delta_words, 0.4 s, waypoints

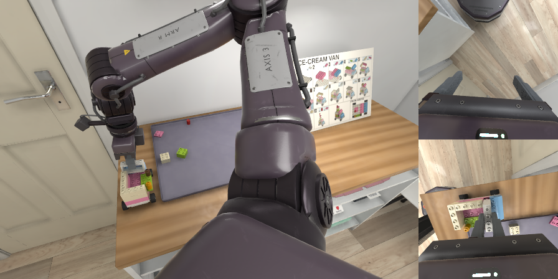R -225 435 364, -9 100 -3, -24 1 97, 14. L -441 405 40, 0 100 0, -45 0 -89, 110. Base. Head -63 43. Camera 545, 0 69 73, 100 0 0

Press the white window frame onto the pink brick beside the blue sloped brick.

R left 2 down 6 tipaway 1 ccw 3 tipright 2 close 14 L right 0 tipaway 0 B500500500
